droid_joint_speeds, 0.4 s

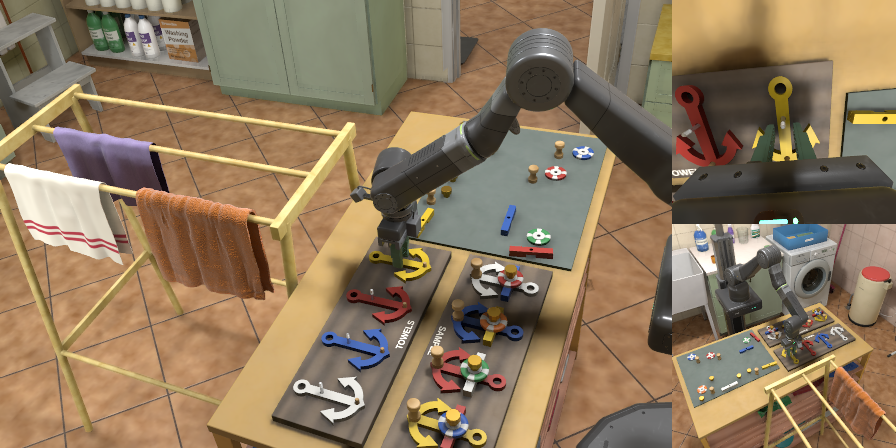R joints -12 61 66 0 53 12, 672 64 40, 0 0 -100, 1 -100 0, 25. Torso joints 537. Base. Camera 199 1127 1109, 39 -67 -64, -90 -41 -12

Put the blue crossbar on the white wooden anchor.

[0.07, -0.25, 0.18, 0.00, 0.08, -0.51, 0.77, 0.000, 0.000, 0.000, 0.000]
